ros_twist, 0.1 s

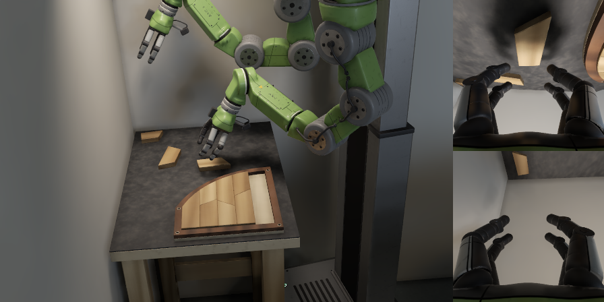R 533 -333 329, 51 -9 -85, 19 98 0, 60, tips 18 -38 147, 18 38 147, -18 38 147, -18 -38 147. L 402 -104 70, 53 -6 -85, 11 99 0, 59, tips 18 38 147, 18 -38 147, -18 -38 147, -18 38 146. Base. Camera 636 1415 910, -17 -86 -49, -97 23 -6

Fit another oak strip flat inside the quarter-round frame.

right_twist: {linear: {x: 0.000, y: 0.000, z: 0.000}, angular: {x: 0.00, y: 0.00, z: 0.00}}
right_gripper: {position: 0.061}
right_thumb: {thumb_x: 0.000, thumb_y: 0.000, thumb_z: 0.000}
right_index: {index_x: 0.000, index_y: 0.000, index_z: 0.000}
right_middle: {middle_x: 0.000, middle_y: 0.000, middle_z: 0.000}
right_ring: {ring_x: 0.000, ring_y: 0.000, ring_z: 0.000}
left_twist: {linear: {x: 0.016, y: 0.000, z: -0.044}, angular: {x: 0.00, y: 0.00, z: 0.00}}
left_gripper: {position: 0.060}
left_thumb: {thumb_x: 0.000, thumb_y: 0.000, thumb_z: 0.000}
left_index: {index_x: 0.000, index_y: 0.000, index_z: 0.000}
left_middle: {middle_x: 0.000, middle_y: 0.000, middle_z: 0.000}
left_ring: {ring_x: 0.000, ring_y: 0.000, ring_z: 0.000}
cmd_vel: {linear: {x: 0.000, y: 0.000}, angular: {z: 0.00}}
